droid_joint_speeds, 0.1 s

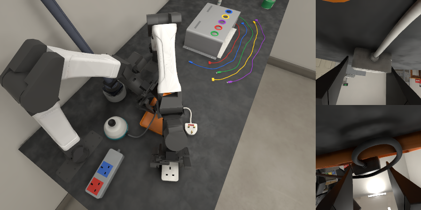R joints 84 14 120 33 149 76, 219 23 840, 87 3 -50, -2 100 1, 67. L joints 53 36 90 7 84 -7, 382 -154 822, 35 -64 -68, 89 46 1, 75. Camera 394 -227 1413, -27 40 -88, 86 52 -3

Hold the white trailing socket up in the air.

[0.00, 0.00, 0.01, -0.02, 0.00, -0.01, 0.16, 0.00, 0.00, 0.00, 0.00, 0.00, 0.00, 0.08]
